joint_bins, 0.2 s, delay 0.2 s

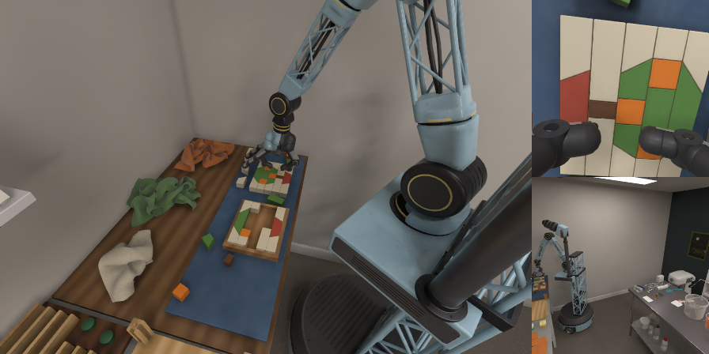R joints 4 25 11 130 -8 24 -25, 551 61 78, 3 3 -100, 78 63 5, 30, tips 0 -28 158, 30 122 160, 0 25 160, -30 125 157. Torso joints 514. Camera 16 606 687, 56 -51 -65, -66 -75 3

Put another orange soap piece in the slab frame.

148 137 129 115 126 134 106 50 128 128 128 128 128 128 128 128 128 128 128 128 128
